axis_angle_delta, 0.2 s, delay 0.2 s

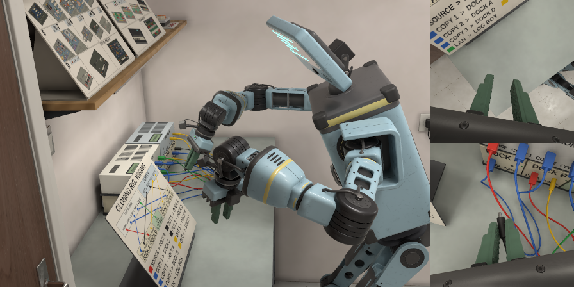R 602 -65 156, 45 11 -88, 46 -88 13, 10. L 437 405 224, 19 -22 -96, -75 -66 0, 26. Base. Camera 290 1566 900, 12 -92 -37, -99 -11 -5

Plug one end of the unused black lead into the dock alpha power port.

right position: 4.6 2.2 -0.9; rotation: 0.30 -0.42 -0.86 27.7; gripper: 0.0
left position: 0.0 0.0 0.0
base: 0.0 0.0 0.0
